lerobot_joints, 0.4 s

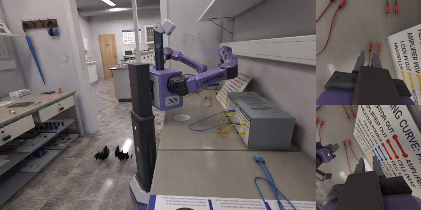R joints 105 28 96 79 -55 -99 47, 611 -63 241, 33 24 -91, 59 -80 0, 26. L joints 132 19 43 98 -56 -73 115, 575 144 107, 35 22 -91, 51 -86 -1, 23. Torso joints 628. Base. Camera -504 -1108 486, 40 86 -31, 90 -44 -6
{"right_j1.pos": 105.4, "right_j2.pos": 27.8, "right_j3.pos": 96.1, "right_j4.pos": 79.4, "right_j5.pos": -55.4, "right_j6.pos": -98.8, "right_j7.pos": 47.2, "right_grip.pos": 28, "left_j1.pos": 132.4, "left_j2.pos": 18.7, "left_j3.pos": 43.2, "left_j4.pos": 97.6, "left_j5.pos": -56.5, "left_j6.pos": -72.6, "left_j7.pos": 114.9, "left_grip.pos": 25, "t1.pos": 627.6, "forward.pos": 0.0, "left.pos": 0.0, "turn_left.pos": 0.0}

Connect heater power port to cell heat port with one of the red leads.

{"right_j1.pos": 103.5, "right_j2.pos": 22.9, "right_j3.pos": 98.3, "right_j4.pos": 69.8, "right_j5.pos": -55.5, "right_j6.pos": -98.7, "right_j7.pos": 37.3, "right_grip.pos": 28, "left_j1.pos": 126.6, "left_j2.pos": 14.8, "left_j3.pos": 41.4, "left_j4.pos": 90.6, "left_j5.pos": -57.8, "left_j6.pos": -70.8, "left_j7.pos": 117.8, "left_grip.pos": 25, "t1.pos": 627.6, "forward.pos": 0.0, "left.pos": 0.0, "turn_left.pos": 0.0}
